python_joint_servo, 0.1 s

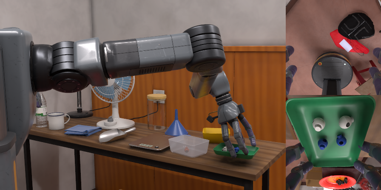R joints 51 104 -74 91 77 -80 34, 338 -846 61, -26 -31 -92, 76 -65 0, 102, tips 22 -63 176, 22 59 176, -22 53 176, -22 -54 176. L joints 80 23 -65 80 -103 109 -37, 616 -2 219, 0 0 -100, 0 -100 0, 151, tips 22 88 176, 22 -88 176, -22 -88 176, -22 88 176. Torso joints 548. Camera -893 -267 464, 98 -16 -15, -17 -99 -2
right.servo_j([0.891, 1.809, -1.296, 1.596, 1.349, -1.393, 0.588])
right.gripper.move(0.102)
right.move_thumb(0.022, -0.063, 0.176)
right.move_index(0.022, 0.059, 0.176)
right.move_middle(-0.022, 0.053, 0.176)
right.move_ring(-0.022, -0.054, 0.176)
left.servo_j([1.403, 0.397, -1.140, 1.396, -1.798, 1.898, -0.643])
left.gripper.move(0.151)
left.move_thumb(0.022, 0.088, 0.176)
left.move_index(0.022, -0.088, 0.176)
left.move_middle(-0.022, -0.088, 0.176)
left.move_ring(-0.022, 0.088, 0.176)
torso.move(0.548)

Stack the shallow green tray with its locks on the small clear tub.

right.servo_j([0.931, 1.842, -1.282, 1.663, 1.321, -1.406, 0.490])
right.gripper.move(0.088)
right.move_thumb(0.022, -0.052, 0.176)
right.move_index(0.022, 0.042, 0.175)
right.move_middle(-0.022, 0.037, 0.175)
right.move_ring(-0.022, -0.037, 0.175)
left.servo_j([1.403, 0.397, -1.139, 1.396, -1.797, 1.898, -0.643])
